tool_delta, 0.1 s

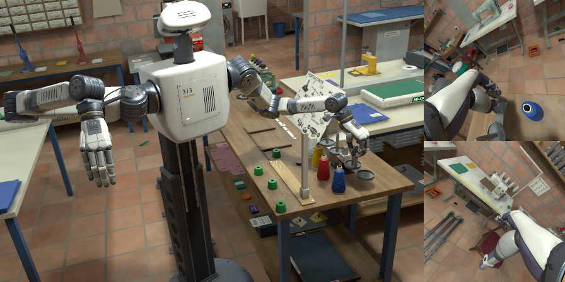R -320 500 905, -1 100 0, 27 0 -96, 96, tips 15 -12 123, 21 106 124, 4 106 125, -13 107 122, -28 104 102. L 503 803 1408, 0 100 -2, -70 2 72, 4, tips 15 -36 124, 24 -54 126, 6 -56 125, -10 -43 57, -22 -42 51. Base. Camera 976, -4 44 90, 100 10 0

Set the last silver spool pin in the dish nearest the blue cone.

R500500500t500500500 L488496509500500479496t502491498i498507497m501504499r500500499l500500500 B500500500
